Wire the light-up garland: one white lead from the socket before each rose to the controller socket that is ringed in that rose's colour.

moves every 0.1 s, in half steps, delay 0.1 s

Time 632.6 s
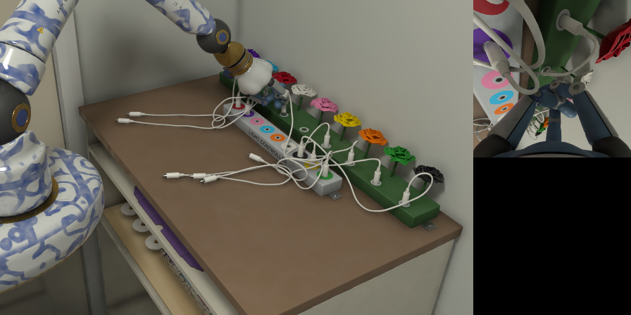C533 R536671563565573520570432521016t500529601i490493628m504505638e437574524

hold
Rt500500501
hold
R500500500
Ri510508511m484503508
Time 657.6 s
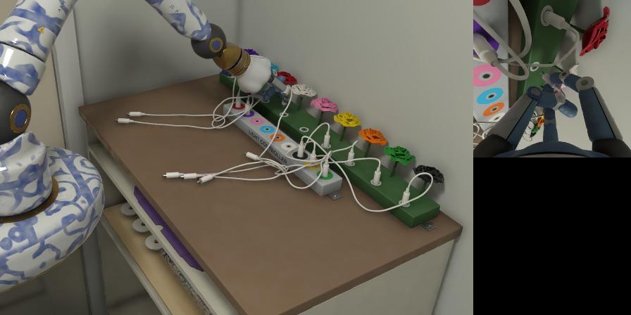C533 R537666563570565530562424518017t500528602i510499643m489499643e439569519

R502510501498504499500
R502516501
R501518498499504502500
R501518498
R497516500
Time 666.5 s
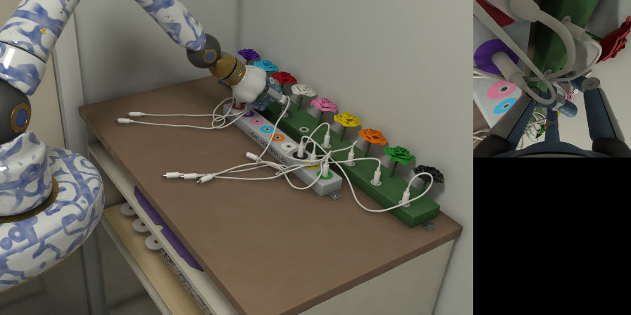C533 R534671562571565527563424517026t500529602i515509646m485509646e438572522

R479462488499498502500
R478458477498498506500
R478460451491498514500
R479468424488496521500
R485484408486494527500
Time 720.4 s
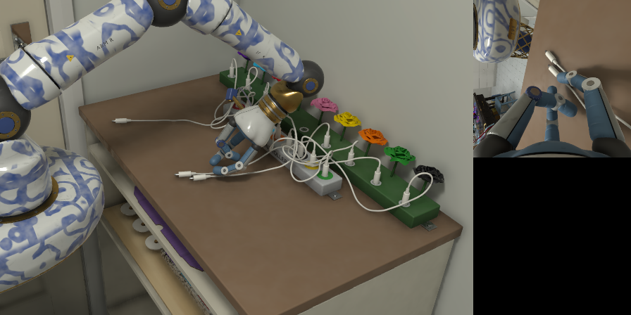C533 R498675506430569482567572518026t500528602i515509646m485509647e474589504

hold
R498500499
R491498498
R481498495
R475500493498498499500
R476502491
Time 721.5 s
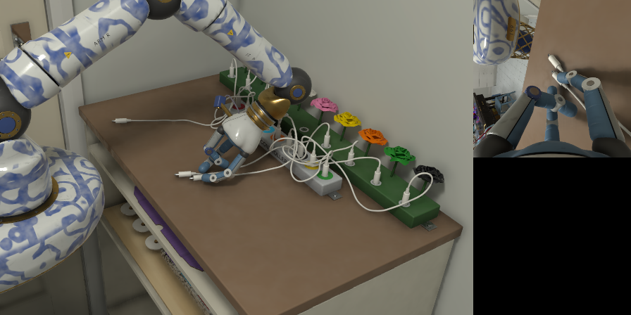C533 R492679504431569481567572518026t500529602i515509646m485509647e472586505

R500514497i499500501
hold
Ri499503502m500504501
R498504499i499506502m499507502
Ri500509502m499509502
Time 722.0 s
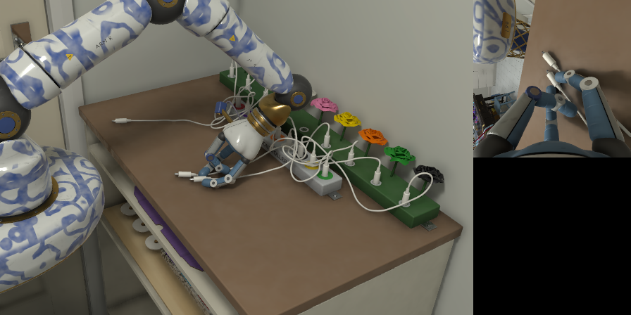C533 R493682503431570481567572518024t500529602i515506646m485506646e473588505

Ri501512502m499511502
Ri490502499m509502501
Ri479493488m520493490
Rm518493490
Ri484496490m515497491
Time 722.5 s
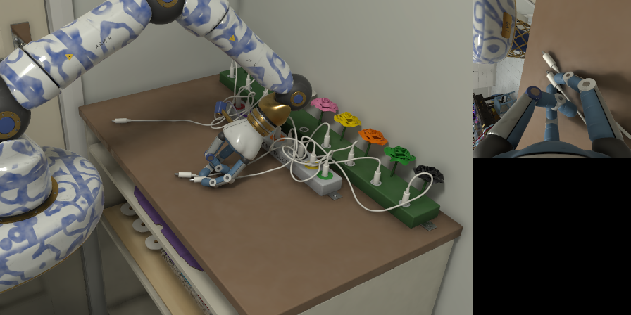C533 R493682503431570481567572518019t500529602i511505646m489505646e473588505

Ri485500493m514500493
Rm514501494
hold
hold
hold
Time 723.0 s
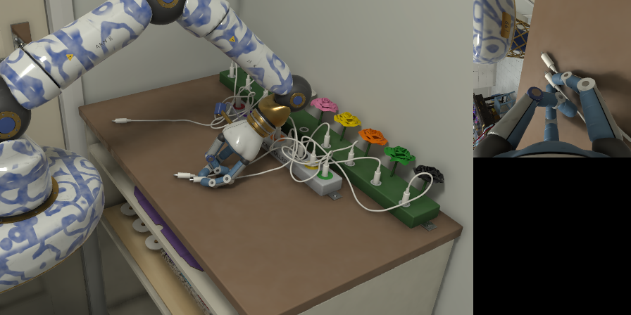C533 R492682503431569481567572518018t500528602i510503644m489504645e473588505

hold
Ri483493488m518493488
Ri481492487m518492488
hold
Ri482498490m517497490
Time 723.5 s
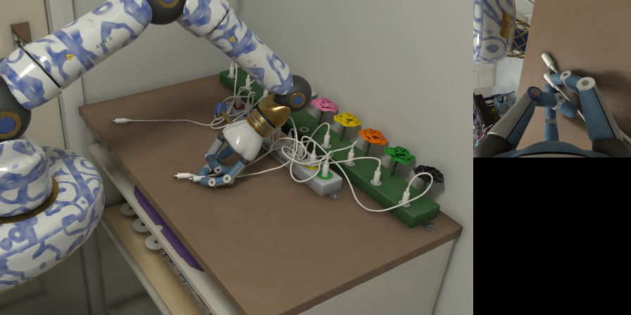C533 R492683503431569481567572518017t500529602i510499643m489501644e473588505

Ri483500491m518499491
hold
Rt500500499i484500492
hold
hold
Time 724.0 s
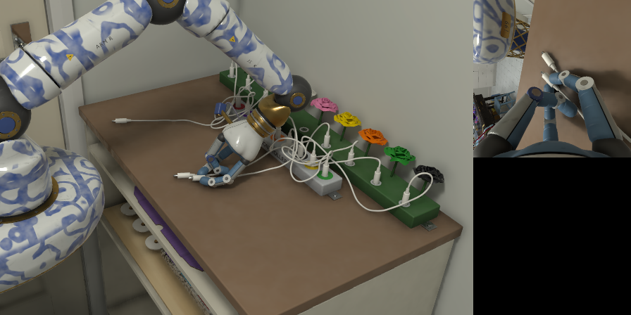C533 R492683503431569481567572518017t500528602i510498642m489500644e473588505

R503476503501500496500
R508448506502500491500
R520424519508500478500
R536416532513498462500
R549424545517498447500
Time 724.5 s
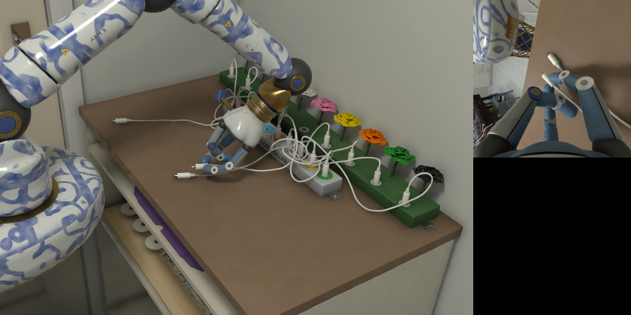C533 R495674505436575483573566519017t500529601i510498643m489500644e469580504

R555438553519500438500e424418490
R558454555520500434500e421428490
R558466555520498431500e425438488
R561476555521498430500e432448486
R563482556523498431500e439460489
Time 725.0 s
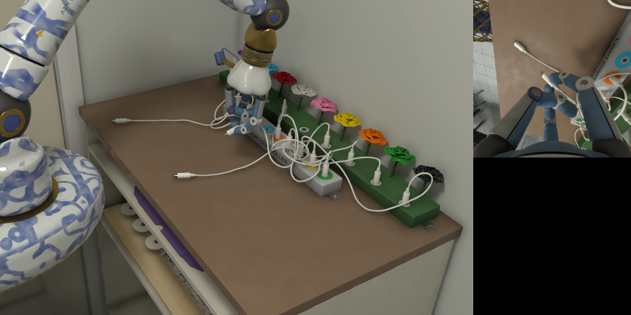C533 R511660518485599497595515527017t500528601i510498643m489500644e450560501

R564490557523500431500
R566496559520500431500
R569504561520500431500
R574512565519498433500
R575526563518498440500
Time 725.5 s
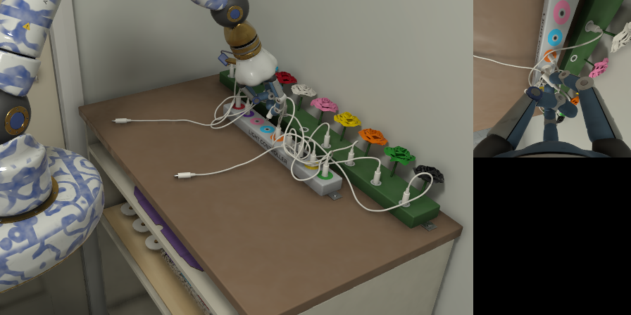C533 R530657534545588514585453525017t500529601i510498643m489500644e439555502

R571540558515500450500
R557544541510500469500
R537540527505500484500
R518524512
hold
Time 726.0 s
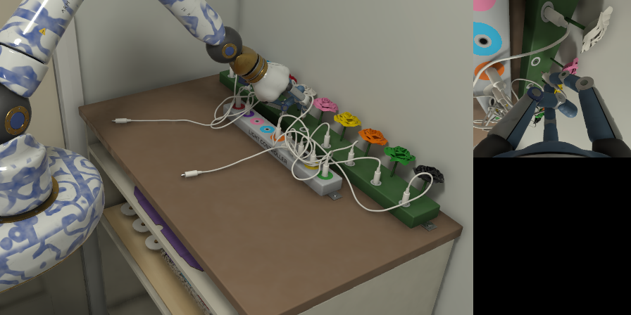C533 R547664546573565521563424519017t500528601i510498643m489500644e446566512

hold
R498502499
hold
hold
R500506500501498498500
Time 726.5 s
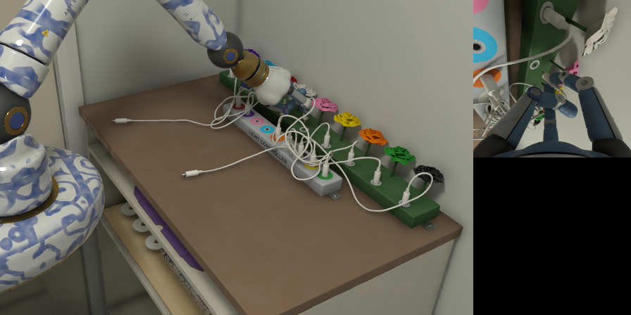C533 R548665547573565522562424519017t500529601i510498643m489500644e447568513

R500512500
R500516497504500498500
R498518499
R501516498
R500516500
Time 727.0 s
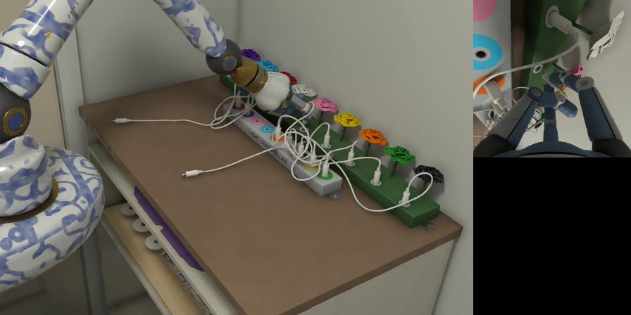C533 R547668546574563523561423517017t500528601i510498643m489500644e449569512

R499512502
R500510500
R498510499
R498512499
R498514499
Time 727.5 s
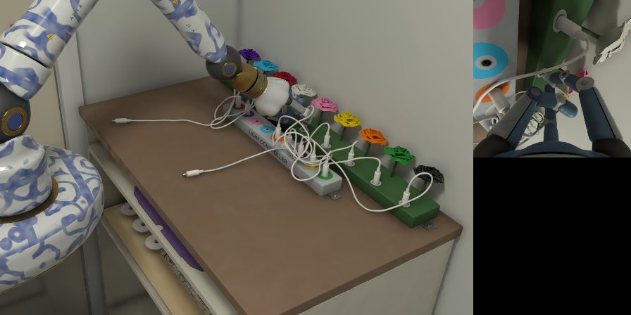C533 R547671546574563524561422517017t500529601i510499643m489502644e451570513

R498516499
hold
hold
hold
Ri509505499m491505499
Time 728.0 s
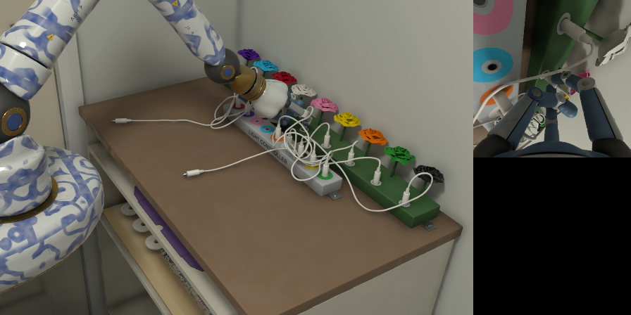C533 R547672546574563524560422517017t500528601i510501643m490504644e451571513

hold
Ri509505498m490504498
Rt500500501i507505500m494503500
Ri500503503m500501503
Ri496501504m504499503
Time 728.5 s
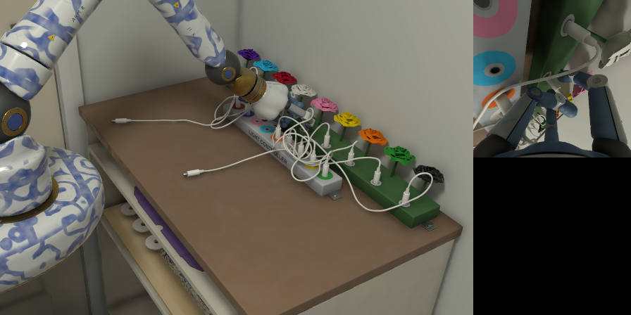C533 R547674546574563523561423518032t500529602i520508642m480509642e451571513

Ri495500503m505499503
Ri496500502
hold
hold
R497488497
